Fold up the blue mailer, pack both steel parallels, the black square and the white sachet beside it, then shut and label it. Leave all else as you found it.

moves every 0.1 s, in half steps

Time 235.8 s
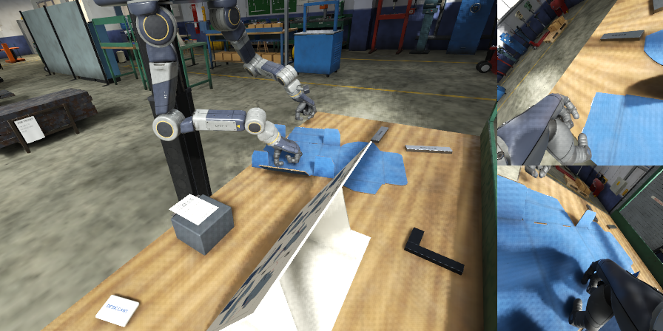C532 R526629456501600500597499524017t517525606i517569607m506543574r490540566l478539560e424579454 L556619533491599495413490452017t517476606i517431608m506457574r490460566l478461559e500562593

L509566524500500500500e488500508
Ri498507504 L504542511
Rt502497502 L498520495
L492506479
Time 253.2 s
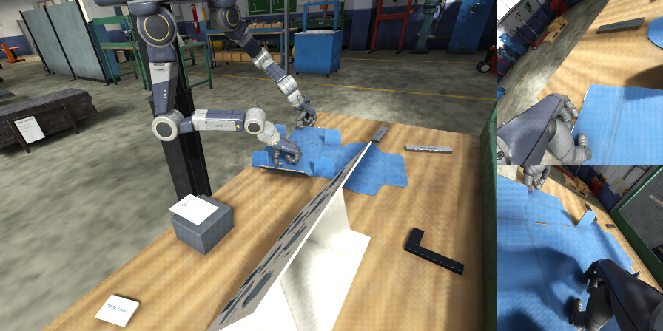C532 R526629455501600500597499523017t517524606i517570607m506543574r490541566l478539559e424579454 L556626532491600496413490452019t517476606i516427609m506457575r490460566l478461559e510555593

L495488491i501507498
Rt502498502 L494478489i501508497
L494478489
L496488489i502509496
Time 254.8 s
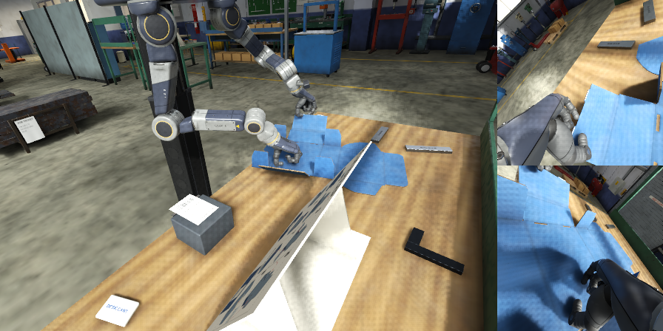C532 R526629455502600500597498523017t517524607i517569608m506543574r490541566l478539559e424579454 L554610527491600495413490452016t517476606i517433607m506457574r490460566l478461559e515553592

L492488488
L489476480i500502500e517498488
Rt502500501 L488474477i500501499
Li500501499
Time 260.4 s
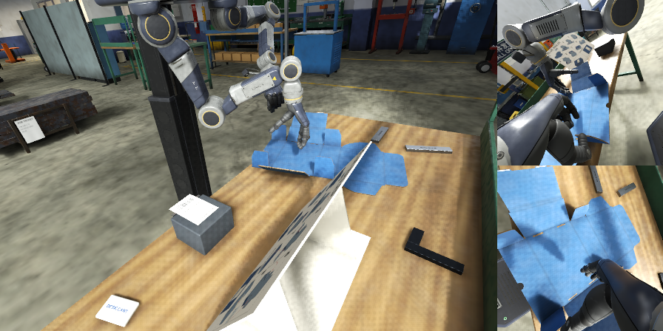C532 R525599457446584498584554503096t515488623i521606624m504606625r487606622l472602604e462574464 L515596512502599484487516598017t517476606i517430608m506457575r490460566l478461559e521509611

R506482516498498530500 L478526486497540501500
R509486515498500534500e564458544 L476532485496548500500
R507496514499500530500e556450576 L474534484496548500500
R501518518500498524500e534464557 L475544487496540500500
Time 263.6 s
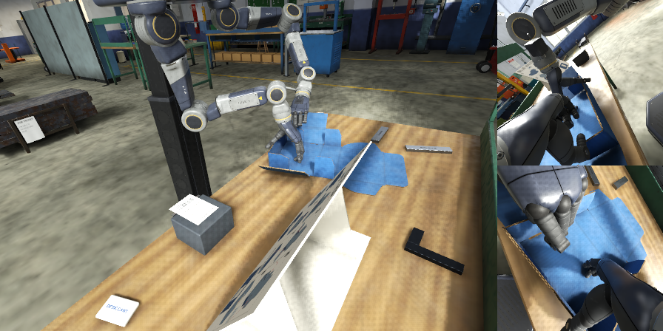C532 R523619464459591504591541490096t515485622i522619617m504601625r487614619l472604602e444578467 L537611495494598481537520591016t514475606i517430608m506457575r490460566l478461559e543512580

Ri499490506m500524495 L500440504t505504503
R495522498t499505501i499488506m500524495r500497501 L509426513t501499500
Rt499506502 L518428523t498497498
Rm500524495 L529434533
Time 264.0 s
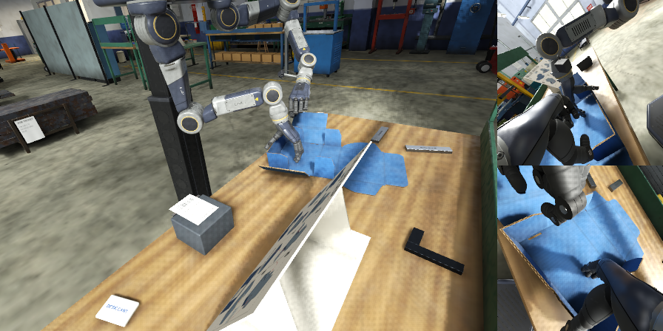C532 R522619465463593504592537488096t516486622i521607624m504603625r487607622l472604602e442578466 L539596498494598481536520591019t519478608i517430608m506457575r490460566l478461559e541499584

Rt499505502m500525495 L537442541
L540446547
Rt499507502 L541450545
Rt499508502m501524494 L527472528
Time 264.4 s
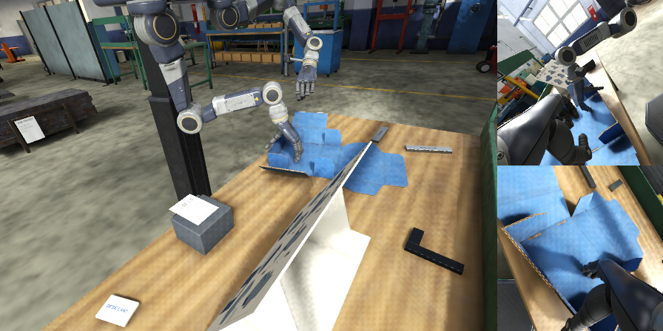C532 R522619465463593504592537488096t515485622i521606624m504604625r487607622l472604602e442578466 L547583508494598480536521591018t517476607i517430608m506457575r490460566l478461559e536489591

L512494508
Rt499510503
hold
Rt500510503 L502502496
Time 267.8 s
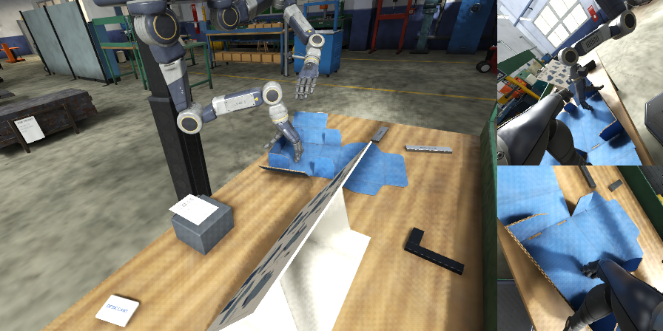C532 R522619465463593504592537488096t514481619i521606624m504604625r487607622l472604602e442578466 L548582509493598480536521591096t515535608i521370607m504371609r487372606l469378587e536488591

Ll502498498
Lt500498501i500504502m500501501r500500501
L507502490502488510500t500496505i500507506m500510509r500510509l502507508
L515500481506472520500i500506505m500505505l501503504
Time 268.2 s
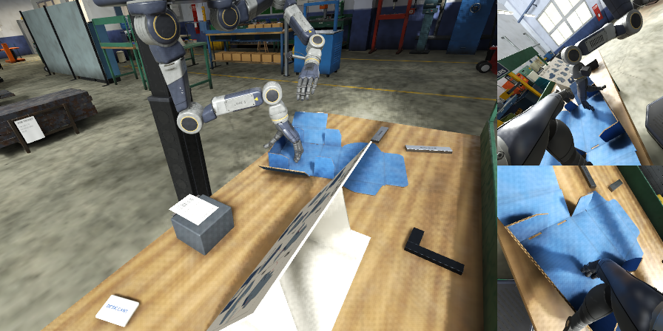C532 R522619465463593504592537488096t514481619i521606624m504604625r487607622l472604602e442578466 L549582508490598481529521593096t515533610i521375611m504375614r487375610l471380589e536489591

L518500475508464526500t500496503i500505504m500505504r500506504l501504504
Rt498504501 L520500476507462527500t500496502i500505503m500503502r500502501l501503502
L520498476507462527500
L518498475509462528500t500497502
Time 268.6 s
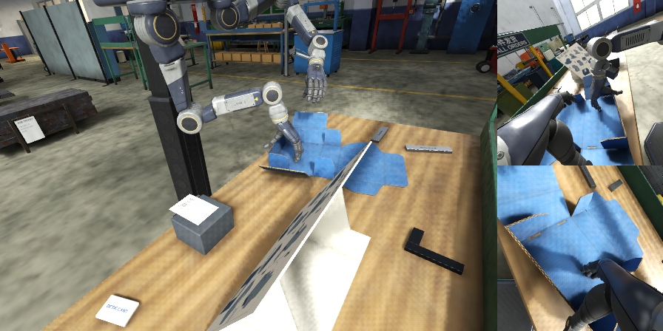C532 R522619465463593504592537488096t514481618i521606624m504604625r487607622l472604602e442578466 L552582503474595481497518598096t515529613i521380615m504379616r487379612l472383592e538488587

Rm501526494 L518500475509462528500t500498502
L520500476507462527500t500499501m500502501
L520500476508460526500t500503498i500499500m500501500l499497498
L517500477508460526500t500497501i500501500m500501500l500499500e506494483
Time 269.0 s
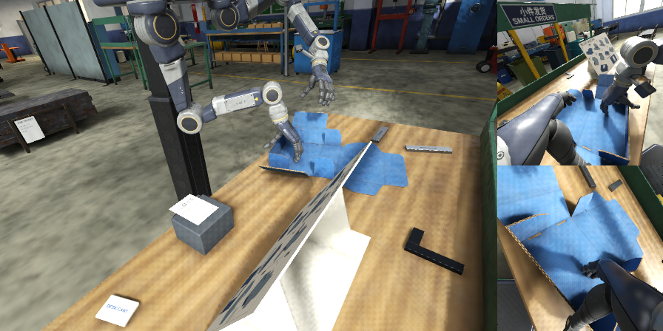C532 R522619465463593504592537488096t514481618i521606624m504604625r487607622l472604602e442578466 L555581498461589477464508593096t515529614i521380615m504381617r487379613l471381590e540486582

Rm501526493 L517500477507462527500t500488506i500506503m500503501l500501501e504502491
L519500478507462527500t501480508i500510504m500505502
L517500477507462527500t500503499i500498500m500498500
L517502477507462527500t500510495e506490476
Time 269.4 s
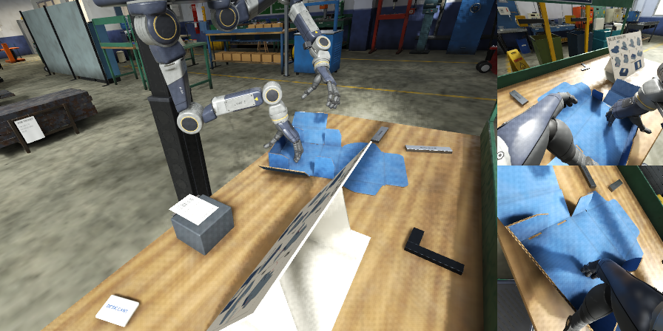C532 R522619465463593504592537488096t514481618i521606624m504604625r487607622l472604602e442578466 L558580493451581469439493579096t515519618i521384617m504382618r487379613l471383592e541484578

Rt499503502 L517502477508462526500e505492478
L517500477508462526500e505488474
L517500477507462527500e505482465
L519500478507462527500
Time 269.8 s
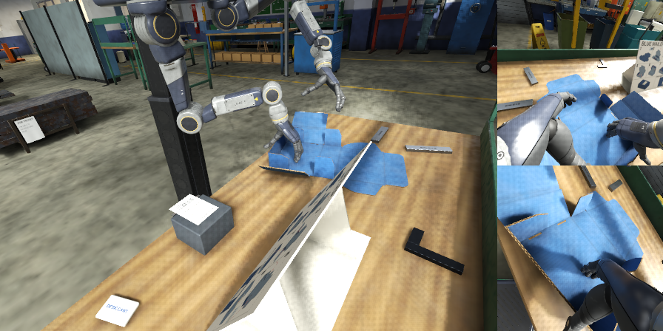C532 R522619465463593504592537488096t514482619i521606624m504604625r487607622l472604602e441578466 L561580488446572458422475557096t515526615i521381616m504380617r487379613l471383592e543482572

L517508477508464526500
L517516477507466523500
Rm501527492 L521534477505474518500
L525554474503482512500e519548473
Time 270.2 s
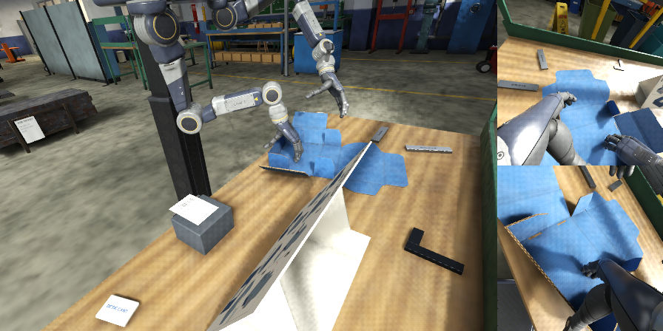C532 R522619465463593504592537488096t514482619i521606624m504604625r487607622l472604602e441578466 L565585483445566448416460537096t515526615i521380616m504380617r487379613l471383592e544481562

L525576474503490508500e522576481
L525594478e519590478
Rt499503501 L518604484
L510606492
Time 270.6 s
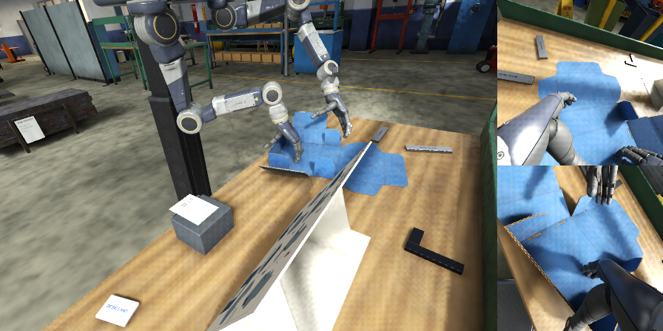C532 R522619465463593504592537488096t514481619i521606624m504604625r487607622l472604602e441578466 L569606479445564447417457535096t515526615i521380616m504380617r487379613l471383592e548500557

L498574499
L485530504
L481504507
L481500507
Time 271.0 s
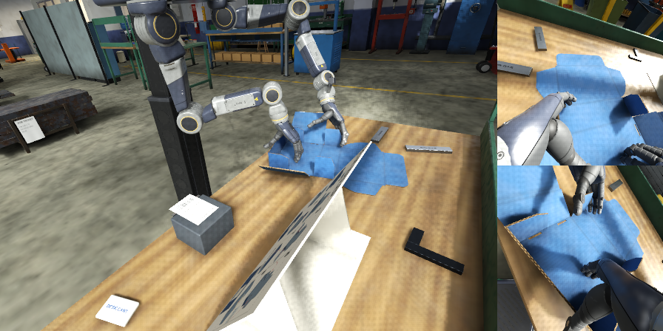C532 R522619465463593504592537488096t514481619i521606624m504604625r487607622l472604602e441578466 L566612480445565447416458534096t515526615i521380616m504380617r488378612l471383592e548509558

L484496506497500497500
L481490507497500492500
L477486507496500489500r499504503
L477486507496500489500
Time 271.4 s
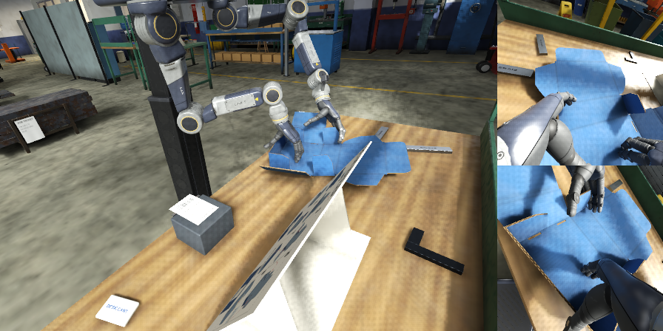C532 R522619465463593504592537489096t514481619i521606624m505606624r487607622l472604602e441578466 L563610482450567445413465536096t515526614i521380616m504380617r488375610l471383592e547509565

Rm500526493 L474486508495500491500r499506504
R495522498m500523494 L470486508494500489500r499507504
Rm499521495 L464488508493500486500r499508504
Rm499519496 L460492511493500486500r499509505l501500500
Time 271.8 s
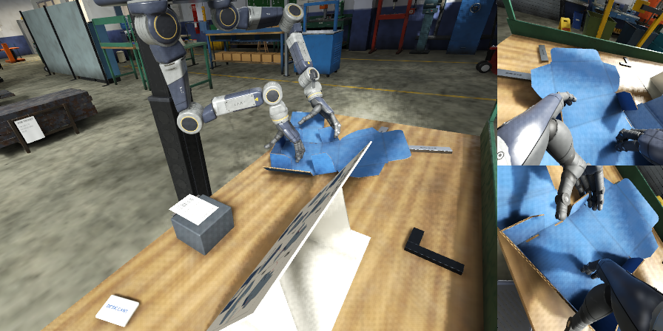C532 R522619465464593504593536489096t513481619i521606624m505610623r487607622l472604602e441578466 L558607484458570443410476537096t515527614i521380616m504380617r488376611l471383592e544512577

Rt502503501m499518497 L457496512493500486500r499509505
Rm498516497 L456498511491500485500r499509505l501500500
Rm498515497 L456502509492500488500r498509505
Rt502503502m498515498 L458504510494500493500r498509504
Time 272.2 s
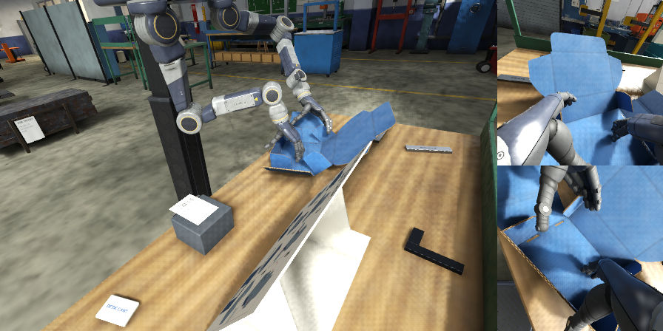C532 R522619465464593504593536489096t513481619i521606624m504610624r487607622l472604602e441578466 L551606487466572439408489538096t515526614i521380616m504380617r489378612l471382591e535524591

Rm498514498 L460508511495500496500r497509504l501501501
Rt502502500m499513499 L460512511497500497500
Rt501502499 L460514511497500497500
Rt500503500m499512498 L459516512498500499500r496505503l501503503
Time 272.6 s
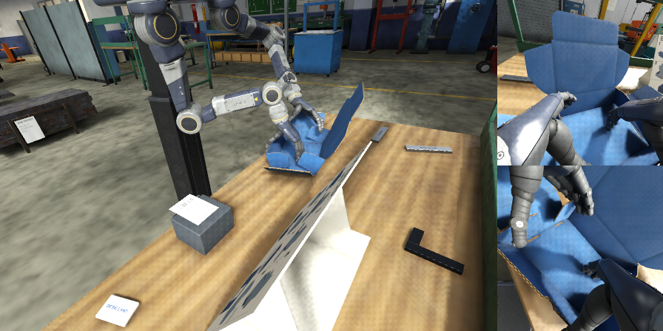C532 R523619465465594504593535489096t516484620i521606624m504609625r487607622l472604602e441578466 L543607490470572437408496538096t515526615i521380616m504380617r489383614l471381591e526532599

Rt500502501m499512498 L463522510496498494500
Rt499502502m499512499 L468528508491500485500r495502502
Rm499511499 L479532504488500479500r495501501
L487534501487500475500r495500500l502503502
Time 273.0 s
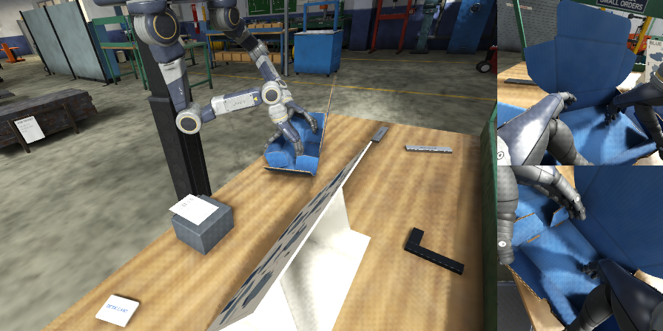C532 R522618465465594504593535489096t517480620i521606624m503612625r487607622l472604602e441578465 L538610492480571432408511537096t522528614i521380616m504380617r487383615l471383592e506547604

Rt498507502m499508499 L491532496492500479500t494499501r496500500l502503502
Rt496510503m500505500 L498526490498500486500r497499499
Rt497511503m501500501 Lt489496502r498499499l503503503
Rt497512503m501497502 Lt486496503r499499499
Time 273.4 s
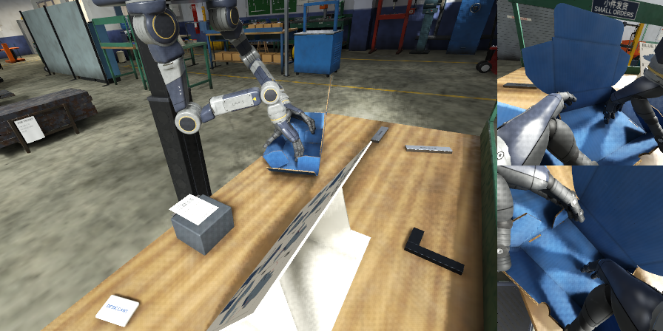C532 R522619465465594504593535489096t516481620i521606624m503618623r487607622l472604602e441578465 L537612491483570431409516539096t527529613i521380616m504380617r486381614l471383592e497554604

Rt497514504m502495503 Lt484495503r499499499l503503502
Rt498516505m502492504 Lt482494503r498499500l503502501
Rt498518505m502489504 Lt480494503r498499500
Rt498520505m502487504 Lt478493503l502501500
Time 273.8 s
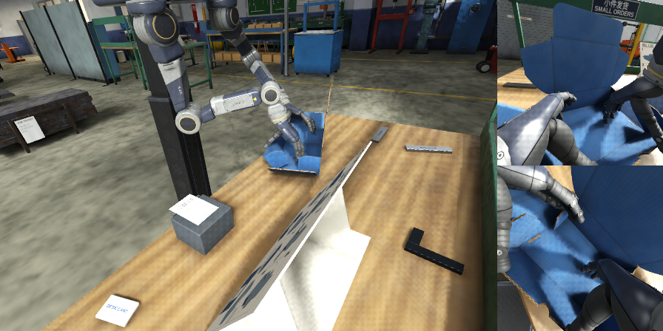C532 R522619465466594504593535489096t515480620i521606624m503617623r487607622l472604602e441578465 L537612491483570431409516539096t527529613i521380616m504380617r487379613l472385594e497554604

Rt498522506m502485505 Lt477492503
Rt498524506m502483504 Lt476491503l502499499
Rt499525507m502481505 Lt475491502
Rt499527507m502479505 L508522497t474490502
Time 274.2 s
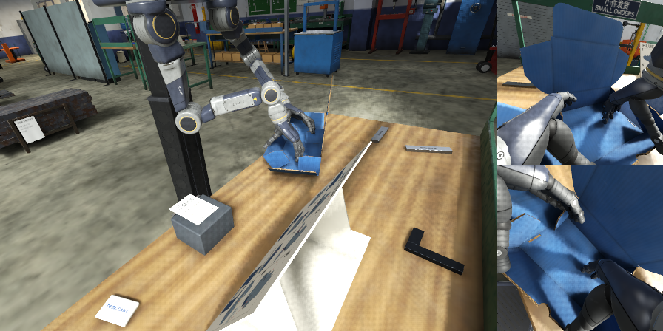C532 R522619465465594504593535489096t515480620i521606624m504612624r487607622l472604602e441578465 L536611491482570431409515538096t523529613i521380616m504380617r487378613l472385594e497553604

Rt499529507m502480505 Lt474490502l501498498
Rt499530507m501482504 Lt474490502
Rt499531507 Ll501498498
Rt499531507m500493502 Lt474489502l501497497
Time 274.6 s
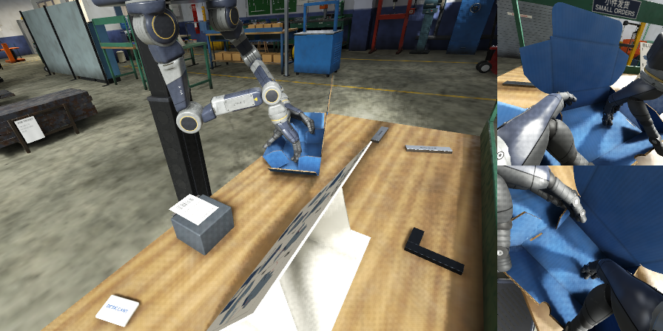C532 R521619465463593504592538489096t515482621i521606624m505596627r487607622l472604602e442578466 L536611491482570431409514538096t521529613i521380616m504380617r487378612l472384593e498553604

Rt499514505i500490502m499495499r500493500l500495503 L516518498502496496500r498502501
R505522494t500507502m499498498r500488500l500491505 L515508496507492510500r499503501l501498498
R505522494t499505502m499498498r500489500l500491504 L516496494511488520500t477490501
R501522494t499507503i500489502m500500499r500496500l500496502 L516488494510486526500r498502501
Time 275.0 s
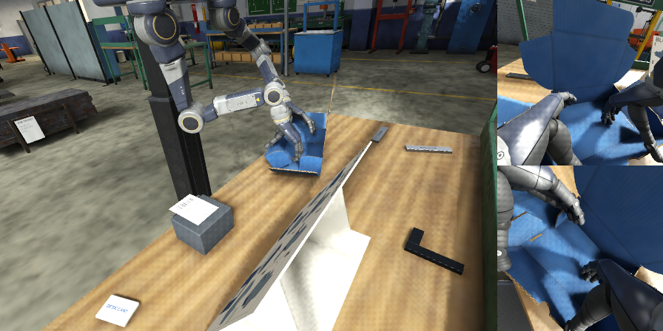C532 R523619465463593505592537489096t516478619i521602624m504592625r487595622l472595607e443578467 L537610489477572434405500532096t503523615i521380616m504380617r489380613l471381590e509547603

R495522496i500490501r500497500l500499501 L513488495507488523500t489494501
R494524495 L508494497503496512500t494496501l502501501
R494524495t500516506i500494502m500498500r500495500l501496502 L501502498502500505500t507501501r496500501l502502502
Rt500519507i500494502 Lt517506500
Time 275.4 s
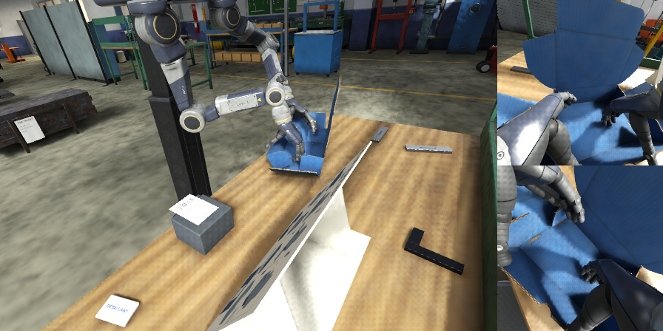C532 R524620465463593505592537489096t515476618i520599624m504592625r487592622l472594607e444578467 L538608489475572435404492528096t497519616i521380616m504380617r489380613l471381590e518540601

R494524495m500498500 Lt517507499
R495526496 Lt511505499r496500500l502502502
R495526496 L501506498499500502500l502503502
R494526495 Lr495500499l502503503
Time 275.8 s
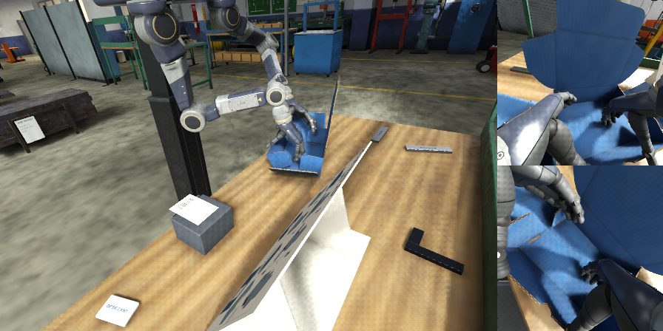C532 R525619465463593505592538489096t515476618i520598625m504590625r487590622l473590609e444578468 L538608489475572435404492529096t514526615i521380616m504380617r488380614l471381591e518540601

Ll502504503
L501504498r495499499
Lr495498499l503504504
Lt501507495i500493494m500493494r495493496l502499499
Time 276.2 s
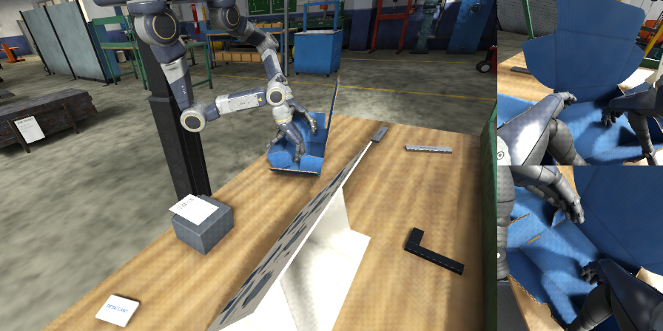C532 R525619465463593505592538489096t515476618i520598625m504590625r487590622l473590609e444577468 L538608489475572435404492529096t515526615i521380616m504379617r488381613l471381591e518540601

L497506497t501510491i500490491m500490491r495487490l501495495
L495508496r495487489l500494493
L495508496r495489490
L497508497t500501499r496493493l501499499
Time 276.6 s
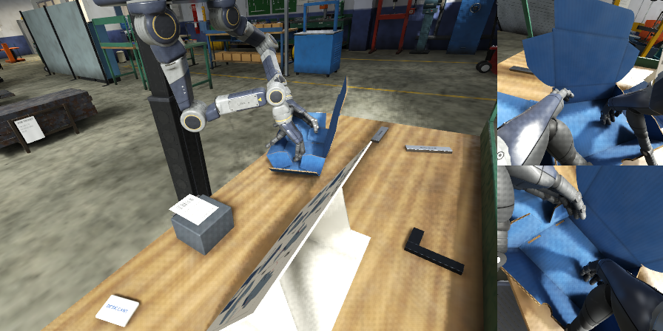C532 R525619465463593505592538489096t515476618i520598625m504590625r487590622l473590609e445577468 L537609489475572435404493529096t515536606i521371607m504370608r486367602l469373581e517541601

L495508496500502504500l502501501
L495514498497502497500r497498498
L496526500492500479500l502502503e415566512
L497534501489500471500r496499500
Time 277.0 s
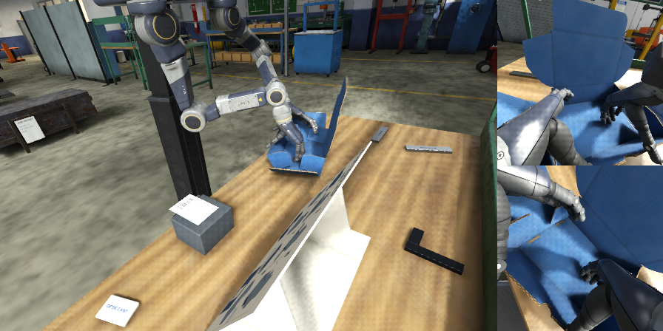C532 R525619465463593505592538489096t515476618i520597625m504590625r487590622l473590609e445577468 L536611489480572434405501530096t515536606i521371607m504370608r488366600l469373581e509548602

L498532499489500471500r496500501l502502503
L499530497490498474500r496501502l503503504
L502530496496500480500t495499501r497502502l503503504
Lt493499501r498502502
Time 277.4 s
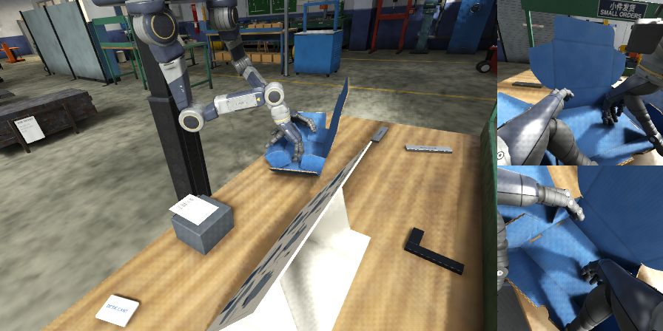C532 R524619465464593505592537489096t516477618i519601624m504590625r487590622l473590609e444578468 L535614489493570429407520530096t525538605i521371607m504370608r486366602l469375584e485561600

L511524490r499503502l502502502
Lt489498502r499503502
L511522494498496495500t487497502r499503503
Lt483495504i500501502m500502502r499504504l502502502
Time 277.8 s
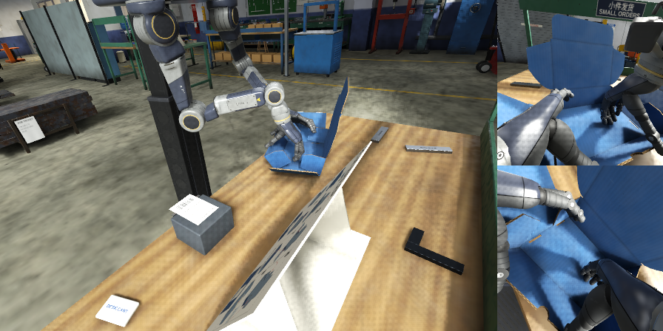C532 R524619465464593505592537489096t516476618i520600625m504590625r487590622l473590609e444578467 L535614489492570429407520530096t526538605i521371607m504370608r487368603l470376584e486561600

L511516496501496503500t487489509i500510508m500510508r500511510l502507508
L512506497507496514500t489486511i500512510m500512510r500513510l502508509
L515496496508496521500t492487510i500512509m500512509r499513509l502508509
L518486499507498529500t495488509i500505504m500505504r498507504l501505504
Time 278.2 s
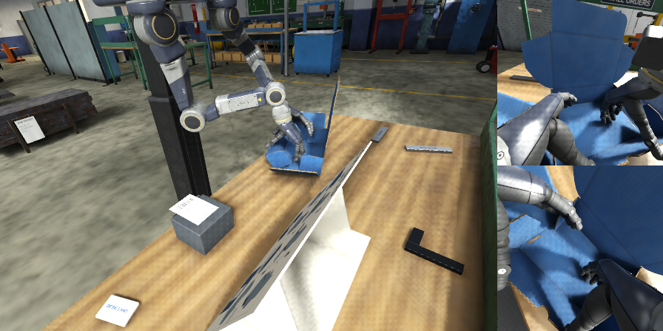C532 R525619465463593505592537489096t516475618i520598625m504590625r487590622l473590609e444578468 L536612488483572433405506530096t517530613i521383618m504383619r491382615l472384593e501553602

L519482502509498535500t497490506i500504502m500504502r497504503l500505504
L517486501507498527500t499493504i500503501
L513494499505500518500t500501499i500506503m500503501
L511500500502500510500t500500499m500503501
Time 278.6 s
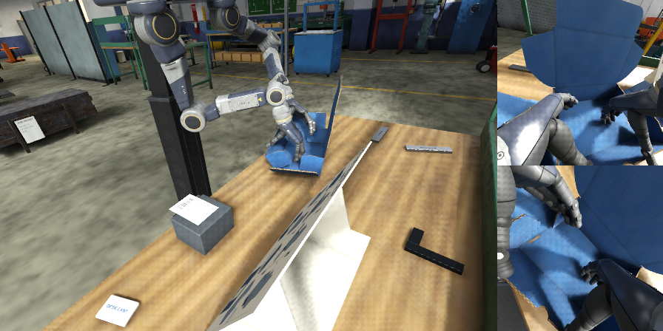C532 R525619465463593505592538489096t516475618i520598625m504590625r487590622l473590609e445577468 L538608489472572436405489530096t516522617i521388620m504386620r491386617l471387595e521538600

L511504500t500498501i500504502l501501501
L508506501t500494502i500503501m500502501
Lt500493503m500502501
Lt500504499i500494498m500498500r497498499
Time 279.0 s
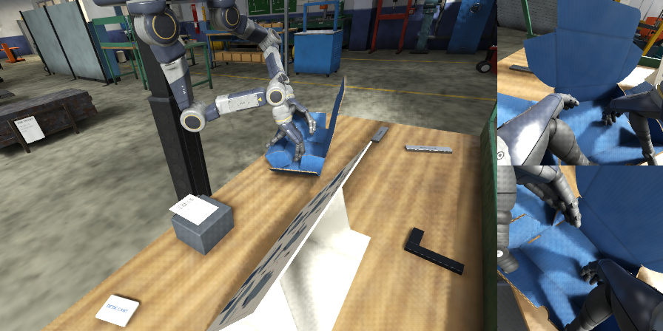C532 R525619465463593505592538489096t516475618i520598625m504590625r487590622l473590609e445577468 L538608490472572436405490529096t515516620i521392622m505388621r491386617l471386595e522536600

Lt500504499l502502501
Lr496498499
Ll502502502
Lr495497499
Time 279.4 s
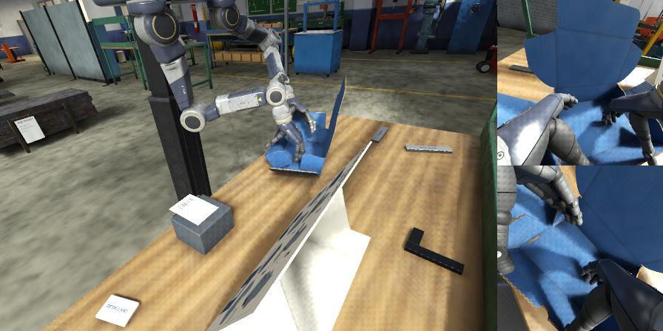C532 R525619465463593505592538489096t516475618i520598625m504590625r487590622l473590609e444577468 L538608490472572436405490529096t516521618i521385620m505386621r491386617l471386595e522536600

R496524494501500513500 Lr494497499
R498522495500500520500 Ll502503502
R498522495501498522500 Lr493497499
R496522494501498522500
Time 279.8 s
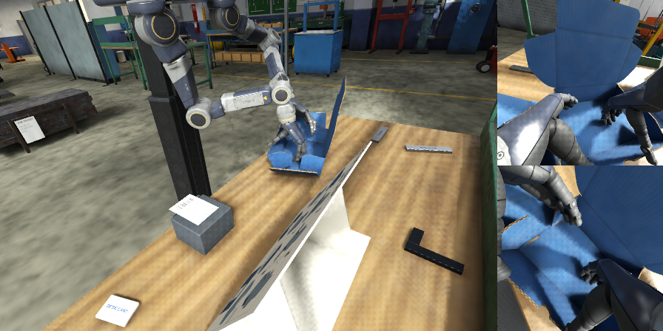C532 R526619465456590506589545490096t515478619i520596625m504590625r487590622l473590609e449576471 L538608490472572436405490529096t516521618i521385620m505386621r491385617l471387596e522536600

R494522495500498520500 Lr492497499
R492522494500500520500 Lr492497499l503503502
R491522496501500518500 Lr491497499
R489522495500498515500 Lr491497499l503504503
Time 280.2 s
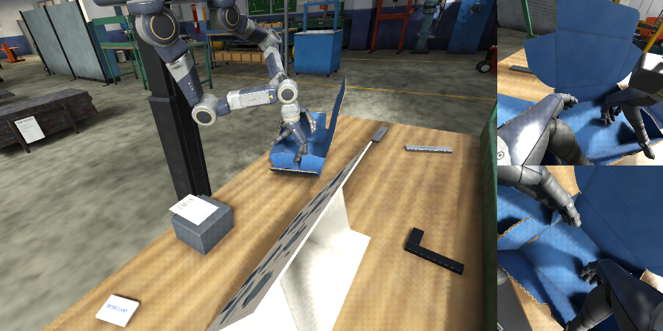C532 R526618465450587507586550490096t515481621i521595625m504590625r487590622l473590609e455574473 L539608490473572436405490529096t516521618i521385620m504386621r490385617l471387596e521537600

Lr490497499l504504503
hold
R486524496 Lr490497498
Lr490497498l505502501
Lr489496498
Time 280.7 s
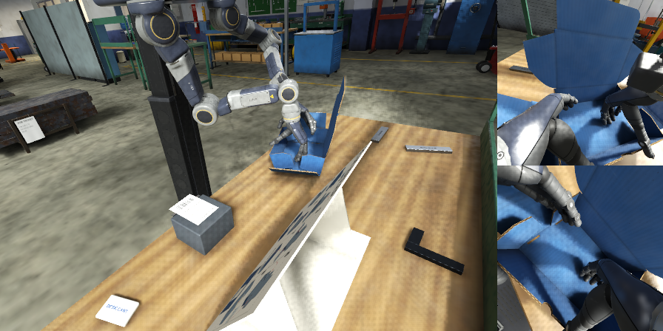C532 R526618465450586507586551490096t515482621i521595625m504590625r487590622l473590609e455574473 L538608490473572436405490529096t516521618i521385620m504386621r489386617l470388596e521537600

Ll505501501
hold
L502512501500500509500l506501500
L497516503501500512500r489496497l507504502
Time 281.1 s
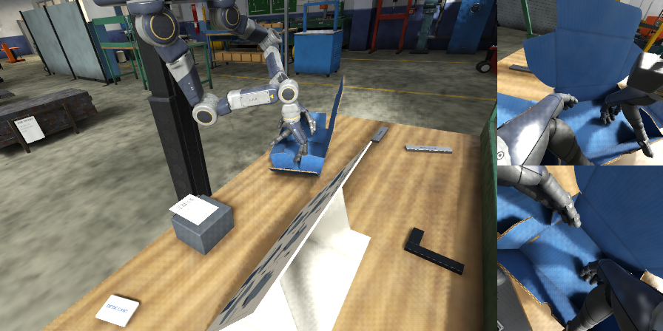C532 R526618465450586507586550490096t515482621i521595625m504590625r487590622l473590609e455574473 L538608490472572436405489529096t515521618i521385620m504386621r488385617l470386595e522536600

R488524497500500511500 L495520502501500512500
L495522502501500507500l508505503
L496528505496500494500
R486524496 L498532505489500480500r488494497e411576523
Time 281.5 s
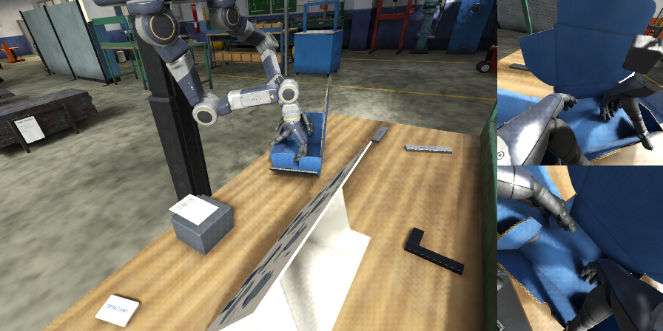C532 R527618465450586507586551490096t515482621i521595625m504590625r487590622l473590609e455574473 L536611490476572435405494529096t516521618i521385620m504386621r489387617l470386595e518540601

L500534504488500473500l509506503e381588516
L502534501490500474500
L505526498494500484500r487494497
Lr487494497l510505503
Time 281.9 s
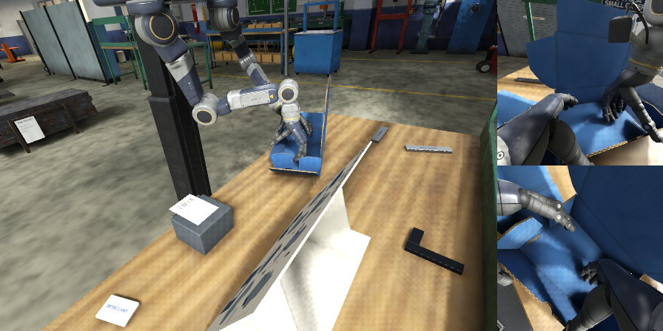C532 R526618465450586507586551490095t514483621i520596625m504590625r487590622l473590609e455574473 L536614490490572431405514528096t516521618i521385620m504386621r488385617l470387596e492557602

Lt499500500r487494497l511506503
Ll511506503
Ll511505503
Lt499499500i500507503m500504502r492501501l507506504
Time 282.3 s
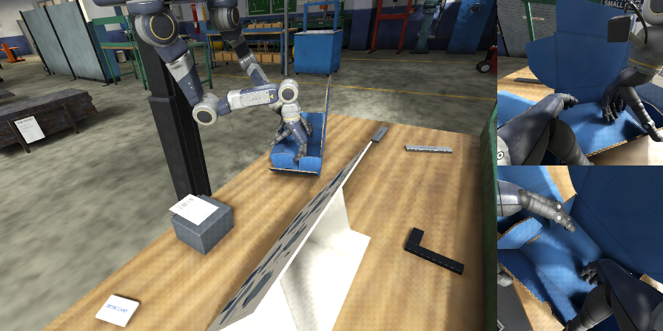C532 R526618465450586507586551490095t514483621i520596625m504590625r487590622l473590609e455574473 L536614490490572431405514529096t516521618i521385620m504386621r489384617l470387596e492557602

L511510500499502508500i500508504m500512504r497512504l503511507
L515508500500502511500t499500500r498512504l502510507
L516506498501502512500i500505502m500503502r498503502
L514506498501502512500i500504502m499502501r497502501
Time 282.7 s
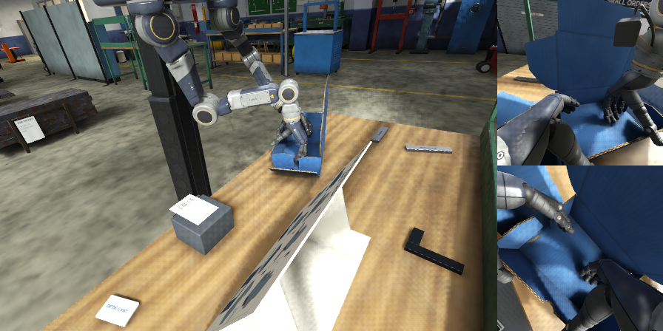C532 R526618465450586507586551490094t515484622i520595625m504590625r487590622l473590609e455574473 L537613491488572432405511529096t516521618i521394624m505396625r491396621l470394601e497554603

L514506498
L516506498
L516508498499500506500t500497501i500499499r495500500l502504502
Lt500492503i500501500m500501500
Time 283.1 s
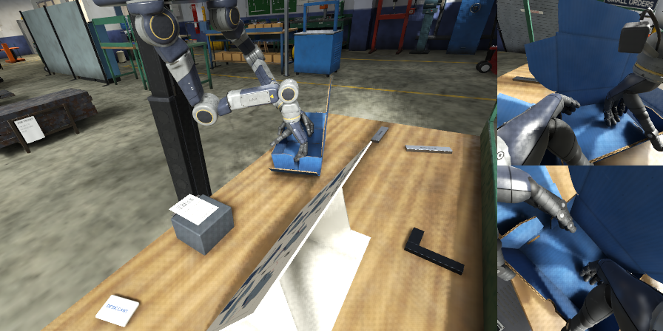C532 R526618465450586507586551490092t515486622i520596625m504590625r487590622l473590609e455574473 L539612490486572432405510529096t515521618i521396625m504397625r492402622l470397603e501553603

Lt500492503
Lt500492503i500503501m500503500r495499499l502504502
Rt500509503i500497501 Lr495500499l502505502
Lt499495502i500502501m500503500l502505503
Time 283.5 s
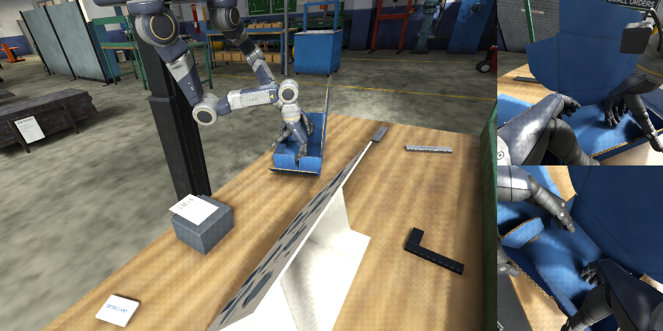C532 R527618465450586507586550490089t515488623i520595626m504590625r487590622l473590609e455574473 L539612490486572432405510529096t516513621i520399625m504400625r492406622l470398604e501552603

Li500502501m500503500r495498499
Lt499495502i500503501
Lt499494502i500503501m500502500l503505502
Lt499492502i500503501m500502500r496497500
